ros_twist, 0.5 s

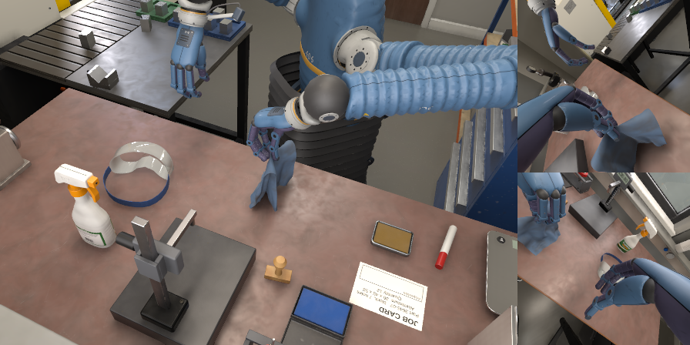R 584 268 202, -20 -18 -96, 70 66 -27, 39, tips 15 15 144, 23 68 142, 6 68 142, -10 69 138. L 484 486 133, 4 -5 -100, -64 77 -6, 2, tips 14 -24 145, 22 -41 142, 5 -41 142, -11 -42 137. Camera 783 1090 769, -28 -63 -73, -93 37 4

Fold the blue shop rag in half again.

right_twist: {linear: {x: 0.000, y: 0.000, z: 0.000}, angular: {x: 0.00, y: 0.00, z: 0.00}}
right_gripper: {position: 0.039}
right_thumb: {thumb_x: 0.000, thumb_y: 0.000, thumb_z: 0.000}
right_index: {index_x: 0.000, index_y: 0.000, index_z: 0.000}
right_middle: {middle_x: 0.000, middle_y: 0.000, middle_z: 0.000}
right_ring: {ring_x: 0.000, ring_y: 0.000, ring_z: 0.000}
left_twist: {linear: {x: -0.089, y: 0.105, z: -0.102}, angular: {x: -0.32, y: -0.26, z: 0.00}}
left_gripper: {position: 0.000}
left_thumb: {thumb_x: 0.000, thumb_y: 0.000, thumb_z: 0.000}
left_index: {index_x: 0.000, index_y: 0.000, index_z: 0.000}
left_middle: {middle_x: 0.000, middle_y: 0.000, middle_z: 0.000}
left_ring: {ring_x: 0.000, ring_y: 0.000, ring_z: 0.000}
